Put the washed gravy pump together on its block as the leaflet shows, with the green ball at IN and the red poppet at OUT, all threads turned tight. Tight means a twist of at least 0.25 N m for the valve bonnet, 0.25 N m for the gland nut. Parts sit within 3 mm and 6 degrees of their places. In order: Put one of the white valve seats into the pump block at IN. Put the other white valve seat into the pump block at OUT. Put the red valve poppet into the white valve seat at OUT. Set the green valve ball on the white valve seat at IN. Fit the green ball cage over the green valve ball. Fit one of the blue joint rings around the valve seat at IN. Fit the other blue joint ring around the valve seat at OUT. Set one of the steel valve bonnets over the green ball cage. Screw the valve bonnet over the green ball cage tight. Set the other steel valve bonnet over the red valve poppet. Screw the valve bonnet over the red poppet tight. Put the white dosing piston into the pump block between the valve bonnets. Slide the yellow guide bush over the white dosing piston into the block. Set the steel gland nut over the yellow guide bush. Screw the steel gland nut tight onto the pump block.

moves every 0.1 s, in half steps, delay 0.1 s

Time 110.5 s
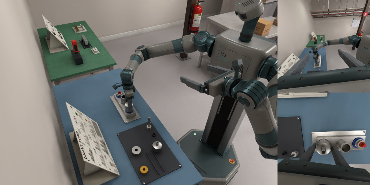C541 R482750502500600500454500589067e508690583 L558625426458531585588491547128e635674369

R502496501500362500500
R502498501500360500500
R502498501500360500500
R504498501500360500500
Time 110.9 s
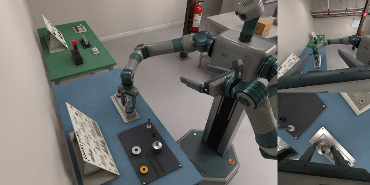C541 R482750502500600500404500527067e507687584 L558625426458531585588491547128e635674369

R504498501500360500500
R504498499500360500500
R503496499500360500500
R502498501500362500500
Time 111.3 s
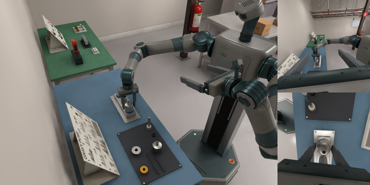C541 R482750502500600500415500447067e506684584 L558625426458531585588491547128e635674369

R502496501500362500500
R502496501500362500500
R502496501500360500500
R502498501500360500500
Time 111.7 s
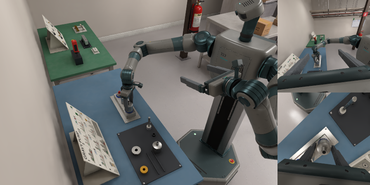C541 R482750503500600500480500402067e506682585 L558625426458531585588491547128e635674369

R503498499500360500500
R504498499499360502500
R504498499499360502500
R502496501499368502500
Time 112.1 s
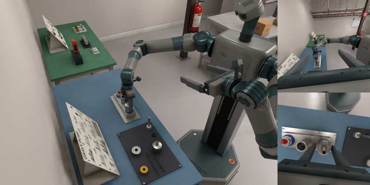C541 R482750502500600499559499419067e505680585 L558625426458531585588491547128e635674369

R502498501502406501500
hold
hold
R504496499500496500460
